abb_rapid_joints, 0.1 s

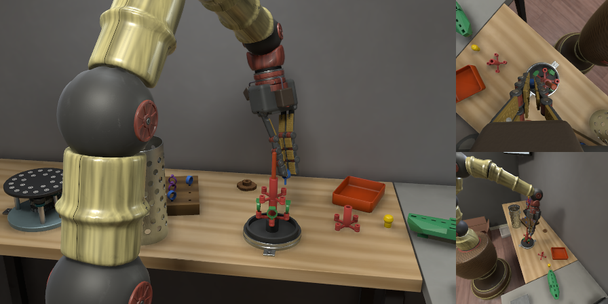R joints 32 13 19 86 -16 72 128, 459 -351 155, -28 -14 -95, -45 89 0, 8. Torso joints 124. Base. Camera -527 -82 606, 91 -14 -38, -15 -99 0
MoveAbsJ [31.7,12.9,19.4,85.7,-16.4,72.0,127.8], vmax, fine, tool0;
g_MoveTo 8.2;
Set_torso [123.5];
Set_base [0.0,0.0,0.0];

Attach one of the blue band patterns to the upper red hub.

MoveAbsJ [31.6,12.8,19.6,86.0,-16.4,71.7,128.0], vmax, fine, tool0;
g_MoveTo 0.0;
Set_base [-0.1,0.0,0.0];
